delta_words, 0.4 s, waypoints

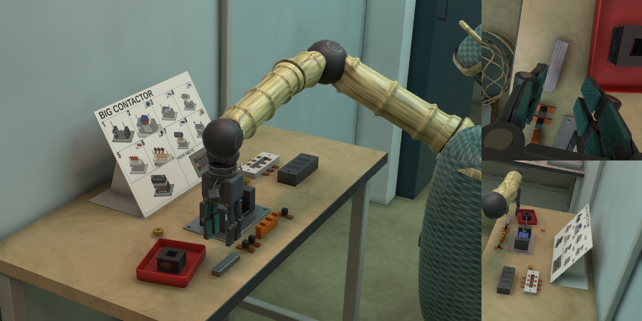R -30 851 1537, 0 100 0, -86 0 51, 46. Camera 937, 1 40 92, 100 -1 0

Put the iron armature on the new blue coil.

R right 9 down 27 near 14 tipaway 0
